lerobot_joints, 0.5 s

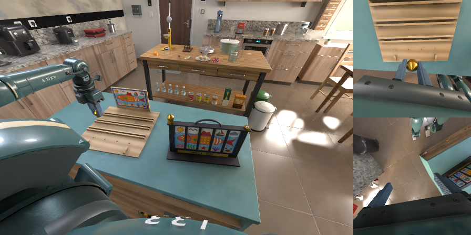R joints 135 60 -99 120 -55 104 -117, 320 -240 418, 0 0 -100, 0 100 0, 110. L joints 88 98 -93 85 -90 85 -5, 310 632 190, 0 1 -100, 15 -99 -1, 27. Torso joints 497. Base. Head 34 40. Camera 99 48 585, 63 43 -64, 56 -83 0
{"right_j1.pos": 134.9, "right_j2.pos": 60.2, "right_j3.pos": -99.3, "right_j4.pos": 120.3, "right_j5.pos": -55.4, "right_j6.pos": 104.3, "right_j7.pos": -117.2, "right_grip.pos": 100, "left_j1.pos": 87.9, "left_j2.pos": 98.4, "left_j3.pos": -92.7, "left_j4.pos": 84.6, "left_j5.pos": -89.8, "left_j6.pos": 85.1, "left_j7.pos": -5.5, "left_grip.pos": 24, "t1.pos": 497.4, "forward.pos": 0.0, "left.pos": 0.0, "turn_left.pos": 0.0, "pan.pos": 34.3, "tilt.pos": 40.1}

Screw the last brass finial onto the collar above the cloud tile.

{"right_j1.pos": 134.9, "right_j2.pos": 60.2, "right_j3.pos": -99.3, "right_j4.pos": 120.4, "right_j5.pos": -55.4, "right_j6.pos": 104.3, "right_j7.pos": -117.3, "right_grip.pos": 100, "left_j1.pos": 89.6, "left_j2.pos": 90.0, "left_j3.pos": -82.9, "left_j4.pos": 100.8, "left_j5.pos": -88.8, "left_j6.pos": 96.5, "left_j7.pos": 37.7, "left_grip.pos": 0, "t1.pos": 497.4, "forward.pos": 0.0, "left.pos": -0.1, "turn_left.pos": 0.0, "pan.pos": 34.2, "tilt.pos": 40.1}
